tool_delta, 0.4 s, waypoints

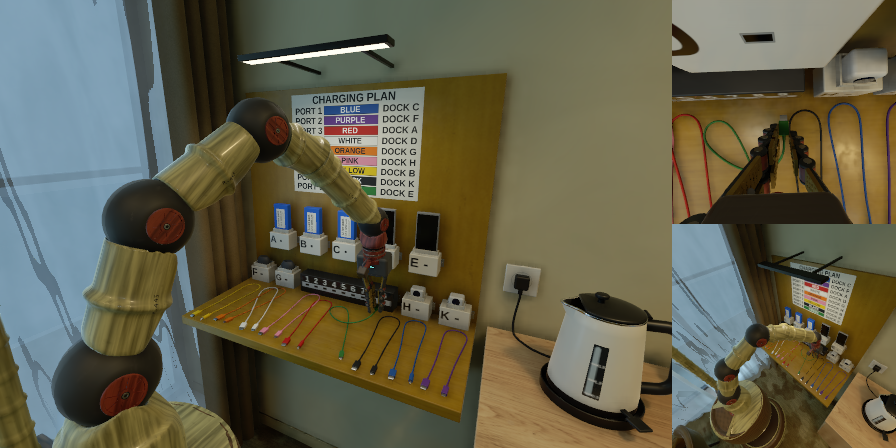R 120 495 894, 8 98 16, 89 0 -45, 15. Base. Camera 552, 0 26 97, 100 0 0

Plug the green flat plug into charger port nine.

R514500509500501499486 B500500500
